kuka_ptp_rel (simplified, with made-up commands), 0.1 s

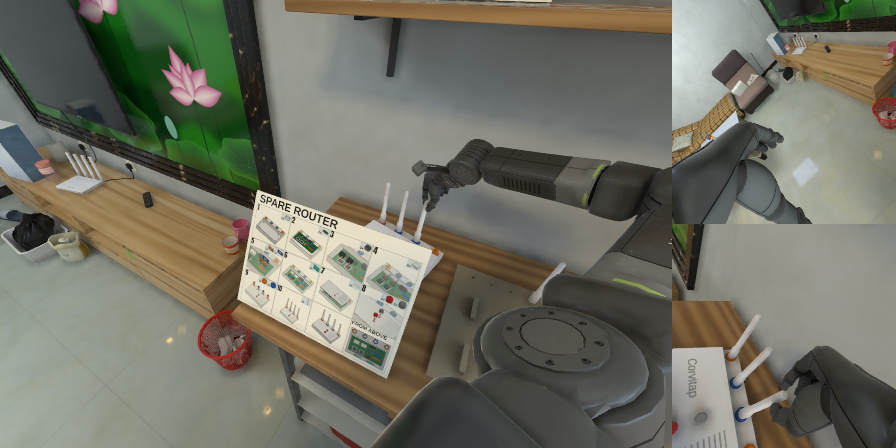R joints 61 100 -74 95 66 -45 47, 375 -649 179, 3 -1 -100, 80 -60 3, 8, tips 16 31 124, 15 63 125, 7 45 71, -10 42 64, -22 40 58. L joints 55 111 -19 125 101 -81 36, 295 417 426, 0 0 -100, -98 -17 0, 96, tips 15 12 123, 21 -106 124, 4 -106 125, -13 -107 122, -28 -104 102. Torso joints 319. Base. Head -39 40. Camera 65 -55 639, 58 -48 -66, -63 -77 1

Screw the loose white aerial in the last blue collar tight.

R: PTP_REL {A1 -0.56, A2 0.50, A3 -0.38, A4 1.51, A5 -3.12, A6 1.43, A7 -0.79}
R: GRIP(19.2)
R: SET_thumb({thumb_x 0.2, thumb_y -2.0, thumb_z 0.0})
R: SET_index({index_x 0.0, index_y 2.2, index_z 0.0})
R: SET_ring({ring_x 0.0, ring_y -1.1, ring_z 0.5})
L: PTP_REL {A1 0.04, A2 0.02, A3 -0.05, A4 0.00, A5 0.01, A6 0.02, A7 -0.02}
